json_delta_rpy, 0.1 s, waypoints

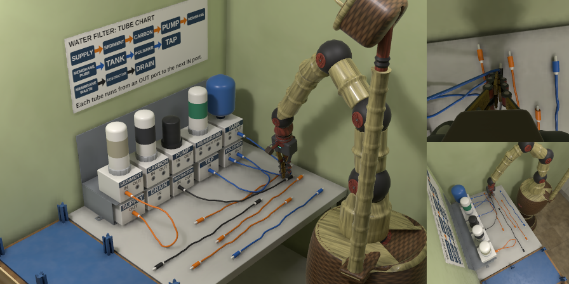R 469 -258 31, -1 -19 -98, -98 21 -3, 0. Camera -544 1661 1418, 50 -71 -50, -81 -58 0

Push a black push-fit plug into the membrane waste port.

{"arm": {"position": {"x": -21.7, "y": 2.3, "z": -15.5}, "rotation": {"roll": 1.4, "pitch": 2.0, "yaw": -2.4}}}
